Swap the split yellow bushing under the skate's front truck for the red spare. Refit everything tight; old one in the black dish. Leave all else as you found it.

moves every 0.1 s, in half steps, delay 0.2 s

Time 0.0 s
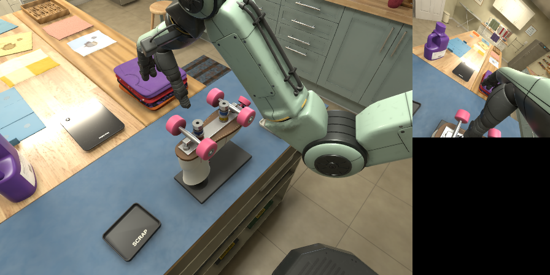C550 R472592365500600500432500574115t519487648i527625649m505626650r484626645e553595324

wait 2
Ri501500500m501500500r500488501
Ri502500500m502500500r500451492
Ri503500500m502500500r502430465
Rm502500500r503440438
Rr504472444
hold
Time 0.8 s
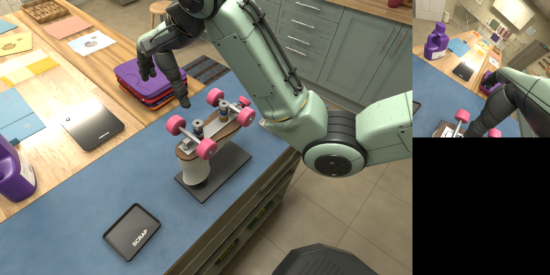C550 R472592365500600500432500574115t519487648i530625649m507626650r484563624e553595324

hold
hold
R500494500
R500480500e500482500
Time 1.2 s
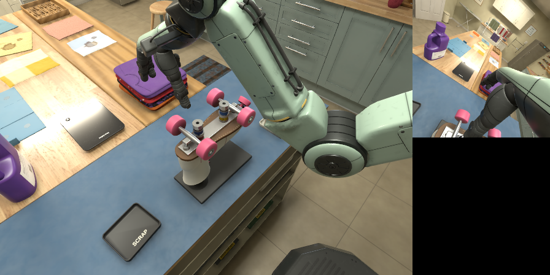C550 R472592364500600500432500574115t519487647i530625649m508626650r487549580e553595324

R500464500e500464500
R500452500e498456501
R502452499e496456501
R500456500e498458501
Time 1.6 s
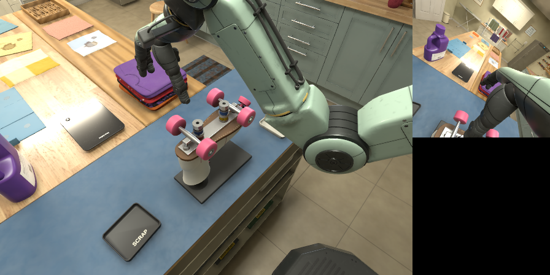C550 R472586365500600500432500574115t519487647i530625649m508626650r487549580e553588325

R500466500e504462499
R500482500e506474498
hold
hold
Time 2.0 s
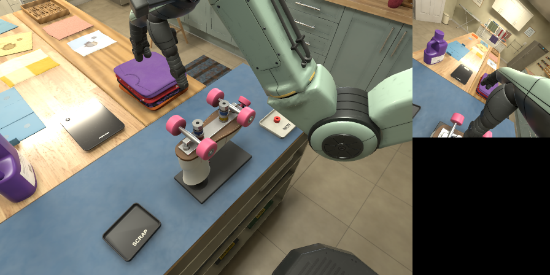C550 R472577364500600500432500574115t519487647i530625649m508626650r487549580e553580324

hold
hold
R501500502i500499500
R511506504500506500500t500504501i500494501m500496500
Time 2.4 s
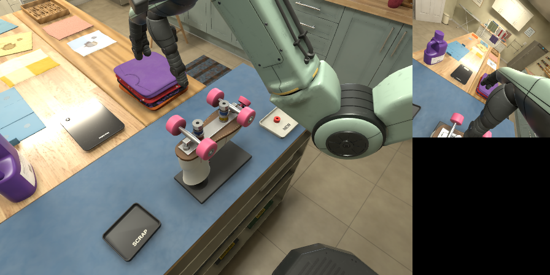C550 R472577364500600500432500574115t519487647i530625649m508626650r487549580e553581324

R524514506500514500500t500507501i500491501m500493500
R537522510500520500500t500510501i500489500m500490500
R548530514500526500500t500510500i500489500m500489500
R555536516500532500500t500510500i500490500m500489500
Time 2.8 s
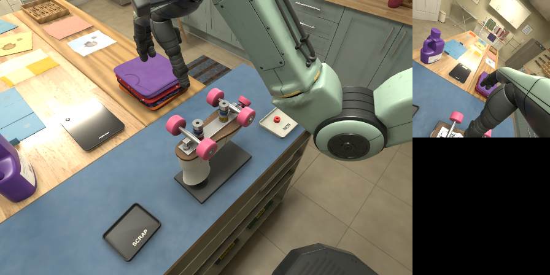C550 R476580365500600500438500578107t520492649i530617650m508621650r487549580e556583323

R559538518500534500500t500510500i500490500m500489500
R561540517502536499500t500511500i500489500m500489500
R561540517500536497500t500511500i500489500m500489500
R559540518499534498500t500511500i500489500m500489500
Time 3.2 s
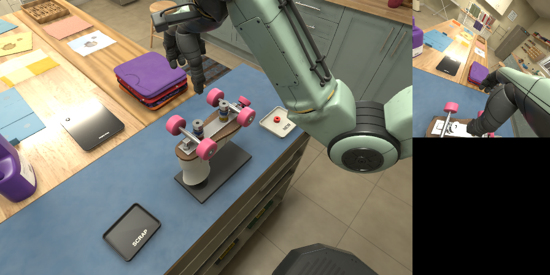C550 R487586369499600500456500590084t520503649i530605650m508608650r487549580e563589322

R559540518500534500500t500510500i500489500m500489500
R555538516502534499500t500510500i500489500m500489500
R546536514500530497500t500509500i500495500m500489500
R526534509499522498500t500509500i500495500m500495500
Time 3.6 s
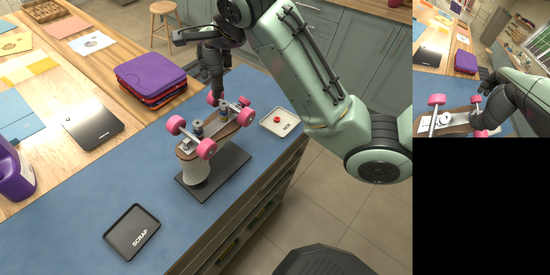C550 R502597373499600500485500599054t520518649i530589650m508593650r487549580e573595319

R510530502499514498500t500503500m500495500
R500516500502508499500t500503500
Rt500500499m500499500
Rt500510498i500495499m500496499r500500498
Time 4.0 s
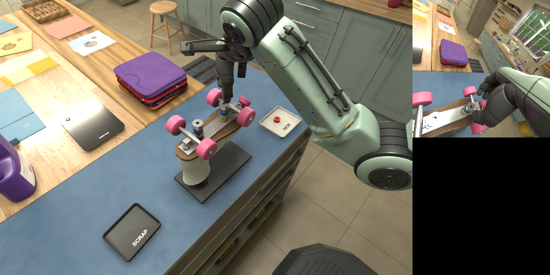C550 R507603375500600499500501600038t520527649i530583650m508584650r487549580e576597318

Rt500501500i501499500m500499500r499500500
Rt500502500i500498499m500498499
Rt500498501i500502500m500501500r500500501
hold
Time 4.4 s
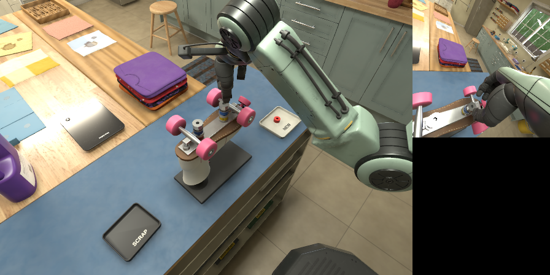C550 R507604375500600500501500600029t520532648i530580650m508581649r487549579e575597318

hold
R500504500500504500500
R500508500500510500500
R497510500500514500500
R496510501500516500500
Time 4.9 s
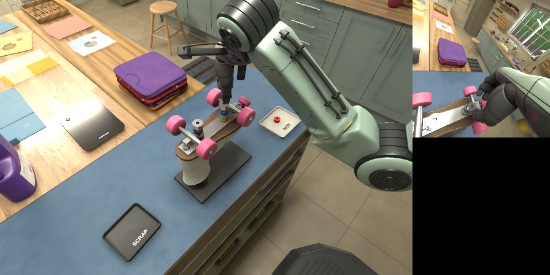C550 R507604375500600500503500600033t520530649i530582650m508582649r487549580e575597318

R496510501500518500500
R497512500500518500500
R498522501500514500500
R500530500500508500500
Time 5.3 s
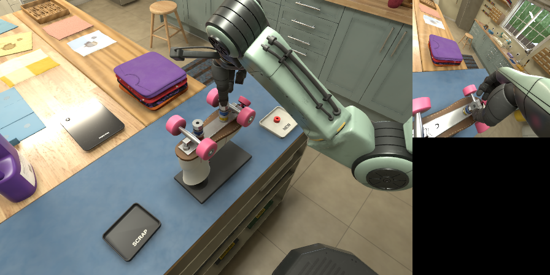C550 R506606375500600500514500599033t520530649i530582650m508582649r487549580e573596318

R500530500
R500528500t500502500m500499500
R500518500t500505500i500496500m500496500
R500508500i500493500
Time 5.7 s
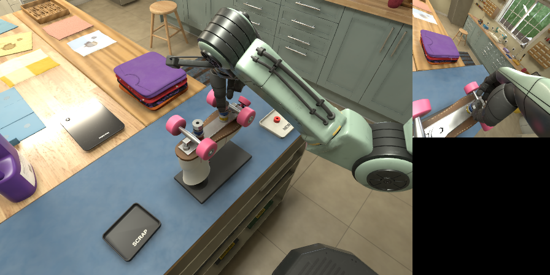C550 R506612375500600500521500598033t520530649i530582650m508582649r487549580e574596317

Rt500504500i500496500m500496500
Rt500504500i500496500m500496500
R500500500t500499500i500497500m500496500
Rt500503499i500499500m500499500
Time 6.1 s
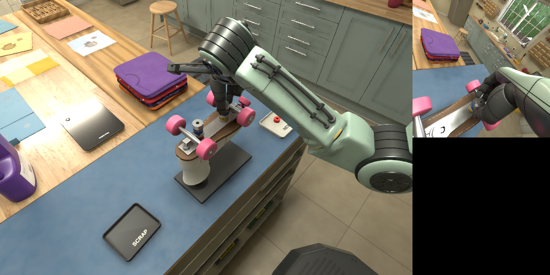C550 R506615375500600500521500598023t520534649i530576650m508577649r487549580e575597317

Rt502520494i499493498m500493497r500500497
Rt504536486i498485494m499485493r500500496
Rt505542481i497482493m499481491
R501500502500502500500t505544478i497481492m499479489r500500497
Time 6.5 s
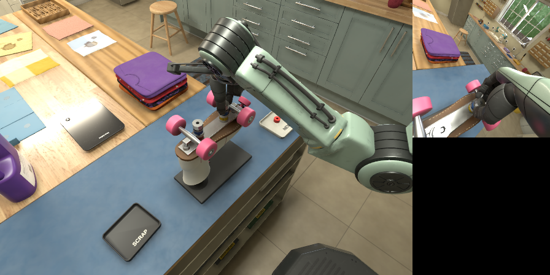C550 R506615375500600500521500598017t520537648i530573649m508575649r487549578e575597317

Rt505541480m500480490r500500497
Rt504539482i498483493m500481491r500500497
Rt503534485i498486494m499484492r500500497
Rt502530488i498488496m498486494r500501497
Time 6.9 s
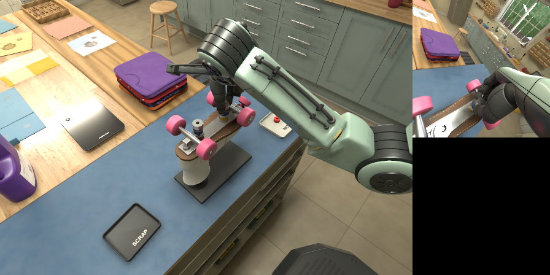C550 R506615374500600500522500598015t521539648i530572649m509575649r487549574e575597317

R504498502500496500500t501527490i498490497m499488495r500501497
R504498502500482500500t501524491i498491497m500489495r500501497
R504500502500466500500t501523492r500501497
R504500502500444500500t500521493i499492497m499490496
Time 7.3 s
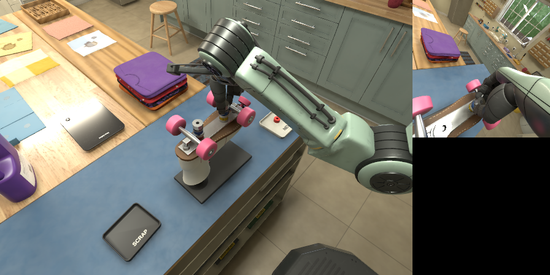C550 R506615374500600500519500598016t521539648i531572649m508575649r487550570e577598316

R504500502500426500500t500522492r500502498
R503500503500420500500t500524491i498490496m500489495
R503500503500420500500t501527489i498489495m500487494
R503500503498420501500t501531487i498486495m500485493
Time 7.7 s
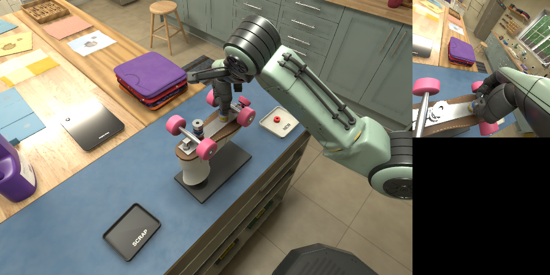C550 R506615374501600500480500598016t521539648i531573649m507575649r487551568e584601316

R503500503500422503500t502535484i498485494m499483492
R503498503500422503500t502537483i497484494m499482491
R501498504500424500500t502536484m499483492
R500500503500422500500t501534485
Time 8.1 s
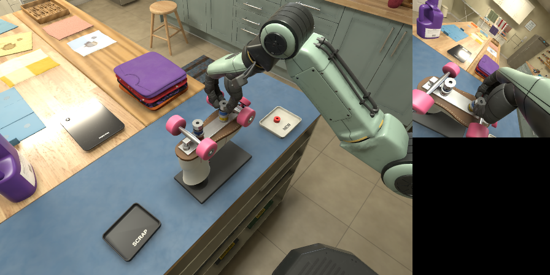C550 R506615374501600500423500564015t521539647i531572648m508575649r487552567e593603319

R500500503498420501500t501533486i498485495m500484493
R500500503498418501500t501531487i498486495m500485493
R500500503498418501500t501530488i498487496
R500500503498420501500t500528489i498488496m499486494
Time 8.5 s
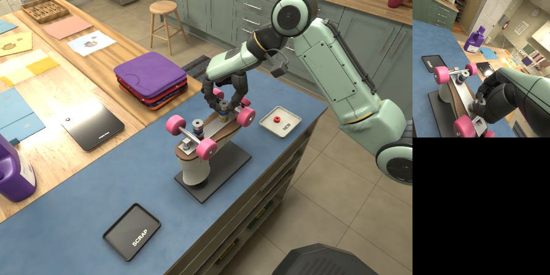C550 R507615374501600500400501509015t521539648i531572649m508575649r487552567e590600328

R498500501500420500500t500523491i498490496m499489495
R498500501500432500500t500510497i499496498m500495498
R498500501497450500500t501500500i500501500m501500500
R498498501499470498500t500499500m501501500
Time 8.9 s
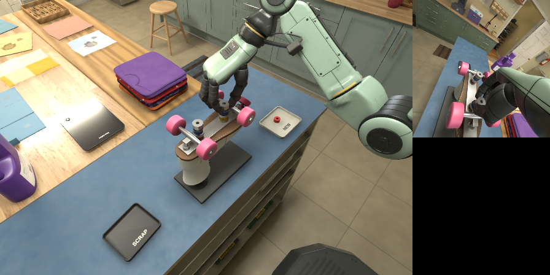C550 R507615375500600501413500451016t521539648i530572649m507575649r487552567e583594338

R498498501500490500500
R500500500500512500500t499500500i500501500m500501500
R500500500500532500500t499499500i500502500m500503500
R500500500500552500500t498495500i500506500m500506500r500499502
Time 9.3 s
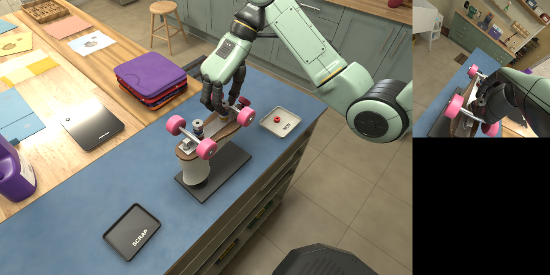C550 R506615375500600500422500437020t522536648i531574649m508576649r487552567e581592340

R500500500500570500500t498494500i500507501r500497507
R502500499500578500500m500503501r500497509
R500500497501580502500t499498501i500502501r500498508
R499500498501580502500r500499506
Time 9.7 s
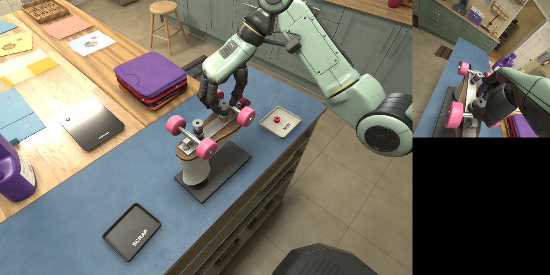C550 R506615375501600499403500477031t520531648i531581649m508582649r487550571e588599331

R500500500502580499500t500501500
R500500500502580499500
R499500498503578500500r500500501
R499502498502576499500
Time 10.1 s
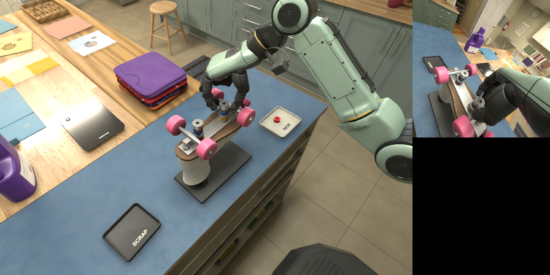C550 R507615375500600499407501538032t519530649i531581650m508582650r487548579e593603321

R500500500502576499500
R500500500502576499500
R499500498502578499500
R499500498502580499500
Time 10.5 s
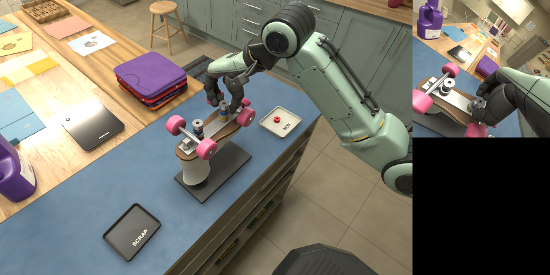C550 R507615375500600499439500579032t520531648i531581650m508582650r487548580e591603317

R499500498502580499500i500499500
R497500500499570498500t500503500i500496500m500496500
R500500500499554498500t500504500i500494500m500495500
R500500500500532497500t500504500i500494500m500495500
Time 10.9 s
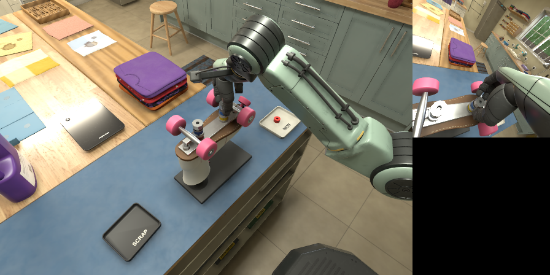C550 R506615375499600500502500600031t520531648i531581650m508582650r487548580e579599316

Rt500504500m500495500
R502498499499490498500t500499500i500499500m500499500
R502498499500472500500t501512497i499494498m500495498r500500498
R500500500500452500500t502524492i498488496m499490495r500500496
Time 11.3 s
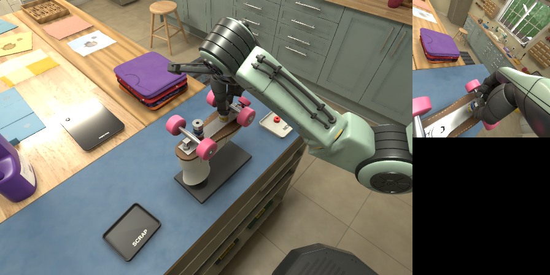C550 R506615375500600500521500598021t520535649i531575650m508576650r487548580e576597317

R501500502500432500500t503530488i498485494m499486493
R501500502500422500500t503529489r500500496
R501500502500420500500t502530489i498484495m500486495r500500497
R501498502500422503500t503530488i497484494m500486494r500500497
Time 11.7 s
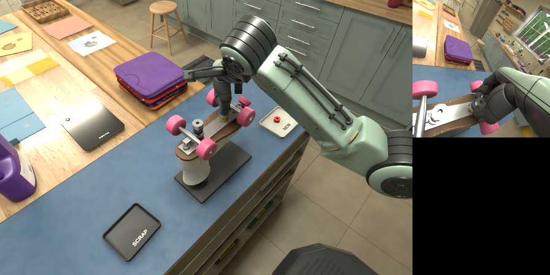C550 R506615374501600500479500598016t520538648i531573649m508574649r487548576e586602316

R501500502500422503500t502529489i497485495r500501497
R500500500498422501500t502523492i497489496m499490496r500501497
R500500500500424500500t501519494i498490497m499492497r500501497
R501500502500422500500t501515496i498492498m499493498r500501497
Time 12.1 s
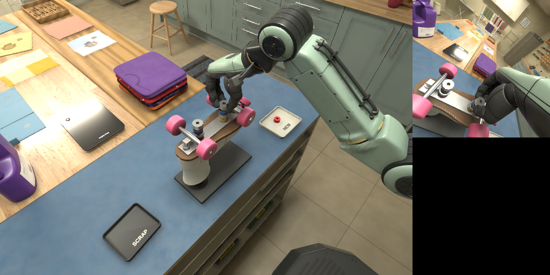C550 R506615375500600500427500568016t520538648i531572649m508574649r487549572e593603318

R501500502498420501500t501513497i499493498m500494498
R498500501497420500500t501512497i499493498m500494498r500501498
R498502501497420500500t501510497i499494498m500495498r500502499
R500502500498420501500t501509497i499495498m500496498
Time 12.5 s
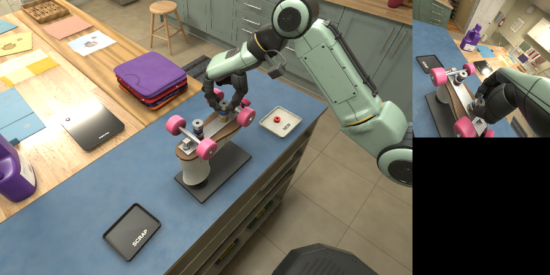C550 R506614375500600501401500515017t520537648i531573650m508574650r487550568e591601327

R500500500500418500500t500508498i499496499m500497499
R500500500499426498500t500505499i499498499m500498499
R500500500499444498500t500501500i500499500m500499500r500499500
R500500500499464498500t501500500i500501500m500501500
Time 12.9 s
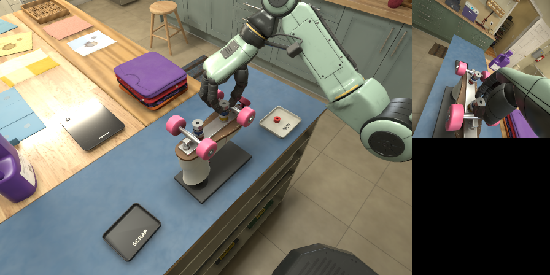C550 R506614375500600501408500461018t520537648i531573650m508574649r487552568e585596335

Rt500499500
Ri500501500m500501500
R500500500500500500500t499499500i500501500m500501500
Rt499496500i500504500m500505500
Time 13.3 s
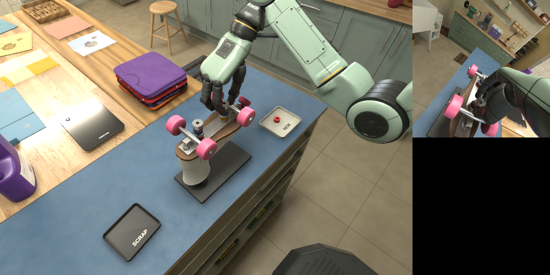C550 R506614375500600500423500436021t520535649i531574650m508575650r487551568e580592341

Rt499494500i500507500m500506500r500498505
Rt500496500r500497507
Rt500499500r500497508
R500500500500508500500r500500507
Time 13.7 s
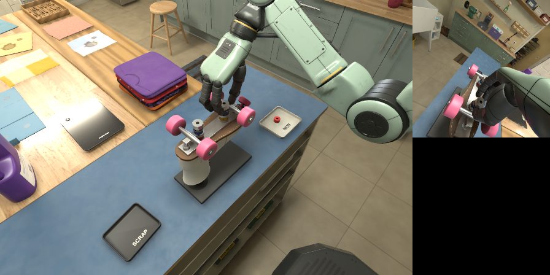C550 R506615375500600500423500436032t519530649i531580650m508581650r487549572e580592341

R500500500500524500500
R503500500500544500500r500501503
R502500499500564500500
R502500499500576500500
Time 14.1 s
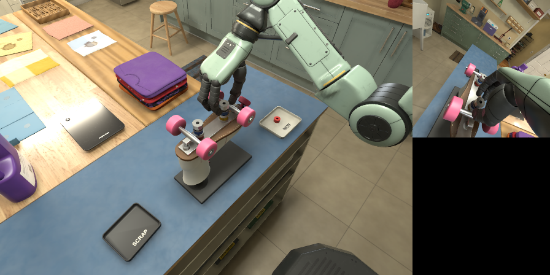C550 R506615375500600500413501451032t520530649i531581650m508582650r487549579e583594338

R502500499500580500500
R499500498501580502500
R499500498501580502500
R499500498500578500500
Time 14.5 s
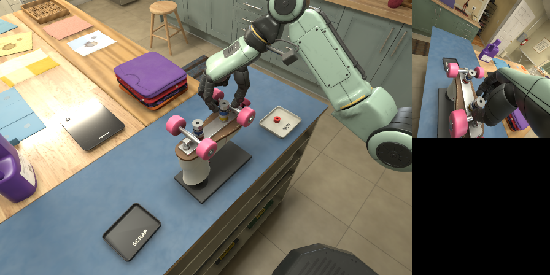C550 R506614375500600499400500510032t520530649i531581650m508582650r487549579e591601327

R499502498502578499500
R500502500502576499500
R500500500502576499500
R499500498502576499500
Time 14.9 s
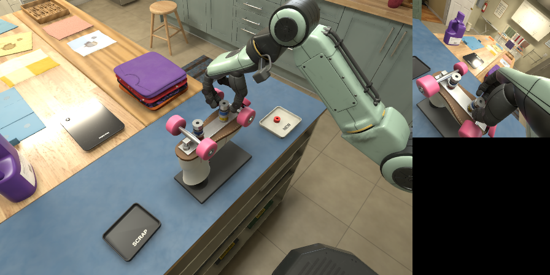C550 R506615375500600499423501564032t520530649i531581650m508582650r487549579e593603318

R499500498502578499500
R499500498502580499500
R499500498502580499500
R499500498500576497500t500502500i500497500m500498500
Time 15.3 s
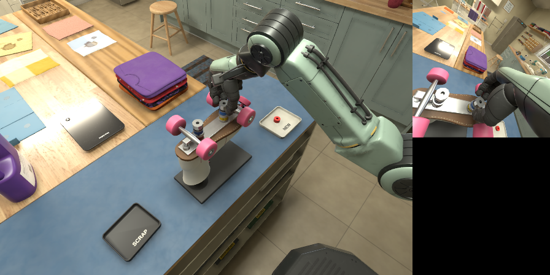C550 R507615375499600500474500596032t520530649i531581650m508582650r487549579e586602316

R499500498500560497500t500505500i500495500m500495500
R499500498500540497500i500495500
R500500500499520498500t500504500i500495500m500495500
R500498500499500498500t500504500m500496500
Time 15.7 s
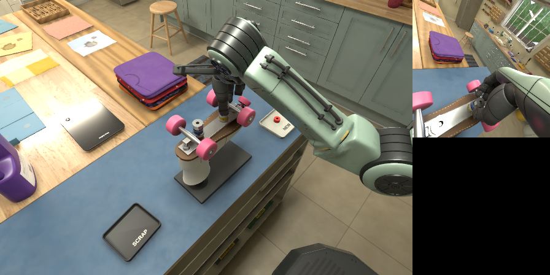C550 R506615375500600500519500598024t520534649i531577650m508578650r487549579e576598316

R500500500500480500500t500501500i499499500m501500500
R500500500500460500500t501512497i499495498m500496498r500500498
R503500500500438500500t502523492i498490496m500491495r500500496
R501500502500424500500t502526491i498488496m499488495
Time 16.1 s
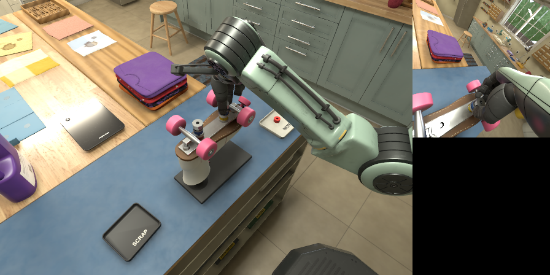C550 R506614375500600500506500600020t520536649i530574650m508575650r487549579e579599316

R501498502500420500500t502527490i498488496m499488495r500500497
R503498503500420500500t502528489i498487495r500500497
R503500503498422501500t501527490r500500497
R501498502500422503500t501525490i498488496r500500497
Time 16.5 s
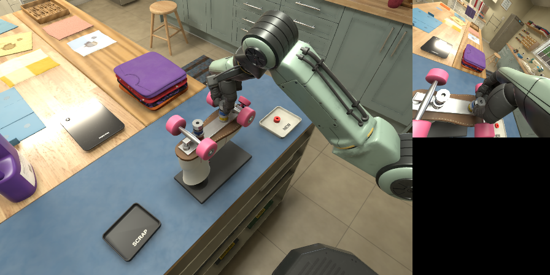C550 R506615374501600500456501590016t521538648i530573649m508574649r487549575e587602316

R501498502500422503500t500524491i499489496m500490495r500501497
R501500502500422500500t500522492i499490497m500491496r500501497
R500498503500422500500t500521493r500501497
R500498503498420501500t500520493
